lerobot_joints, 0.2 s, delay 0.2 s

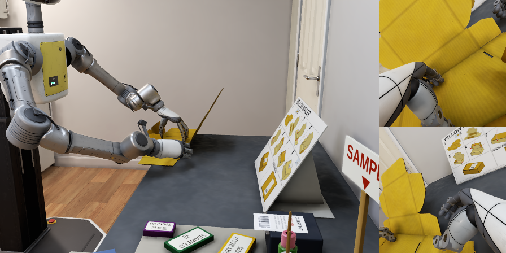R joints 36 56 -65 94 19 3 115, 669 -155 813, 3 90 -43, 100 -3 0, 45, tips 14 20 134, 25 81 135, 6 82 135, -12 82 132. L joints 36 34 -57 114 14 -85 68, 604 103 777, 2 0 -100, -100 4 -2, 94, tips 10 4 134, 25 -106 136, 6 -106 135, -11 -107 131. Torso joints 671. Base. Camera 891 -1530 1275, -12 96 -26, 99 12 -1
{"right_j1.pos": 35.6, "right_j2.pos": 55.6, "right_j3.pos": -64.8, "right_j4.pos": 94.0, "right_j5.pos": 18.9, "right_j6.pos": 2.8, "right_j7.pos": 114.9, "right_grip.pos": 43, "right_thumb_x.pos": 13.6, "right_thumb_y.pos": 20.1, "right_thumb_z.pos": 134.0, "right_index_x.pos": 24.6, "right_index_y.pos": 81.2, "right_index_z.pos": 135.3, "right_middle_x.pos": 6.5, "right_middle_y.pos": 81.6, "right_middle_z.pos": 135.4, "right_ring_x.pos": -11.5, "right_ring_y.pos": 82.2, "right_ring_z.pos": 131.6, "left_j1.pos": 36.0, "left_j2.pos": 34.2, "left_j3.pos": -56.5, "left_j4.pos": 114.2, "left_j5.pos": 13.8, "left_j6.pos": -85.1, "left_j7.pos": 68.1, "left_grip.pos": 90, "left_thumb_x.pos": 9.7, "left_thumb_y.pos": 4.1, "left_thumb_z.pos": 133.6, "left_index_x.pos": 25.0, "left_index_y.pos": -105.9, "left_index_z.pos": 135.9, "left_middle_x.pos": 6.4, "left_middle_y.pos": -105.6, "left_middle_z.pos": 135.1, "left_ring_x.pos": -11.3, "left_ring_y.pos": -107.0, "left_ring_z.pos": 131.1, "t1.pos": 671.5, "forward.pos": 0.0, "left.pos": 0.0, "turn_left.pos": 0.0}

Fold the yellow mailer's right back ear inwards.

{"right_j1.pos": 45.5, "right_j2.pos": 49.2, "right_j3.pos": -72.8, "right_j4.pos": 79.6, "right_j5.pos": 23.6, "right_j6.pos": 7.4, "right_j7.pos": 114.8, "right_grip.pos": 43, "right_thumb_x.pos": 13.4, "right_thumb_y.pos": 19.7, "right_thumb_z.pos": 134.0, "right_index_x.pos": 24.6, "right_index_y.pos": 81.2, "right_index_z.pos": 135.3, "right_middle_x.pos": 6.5, "right_middle_y.pos": 81.9, "right_middle_z.pos": 135.3, "right_ring_x.pos": -11.5, "right_ring_y.pos": 82.3, "right_ring_z.pos": 131.6, "left_j1.pos": 35.8, "left_j2.pos": 34.1, "left_j3.pos": -56.6, "left_j4.pos": 113.9, "left_j5.pos": 14.5, "left_j6.pos": -85.0, "left_j7.pos": 68.0, "left_grip.pos": 87, "left_thumb_x.pos": 9.7, "left_thumb_y.pos": 2.5, "left_thumb_z.pos": 134.0, "left_index_x.pos": 24.9, "left_index_y.pos": -105.9, "left_index_z.pos": 135.9, "left_middle_x.pos": 7.3, "left_middle_y.pos": -100.8, "left_middle_z.pos": 136.1, "left_ring_x.pos": -11.3, "left_ring_y.pos": -107.0, "left_ring_z.pos": 131.0, "t1.pos": 671.0, "forward.pos": 0.1, "left.pos": 0.0, "turn_left.pos": 0.0}
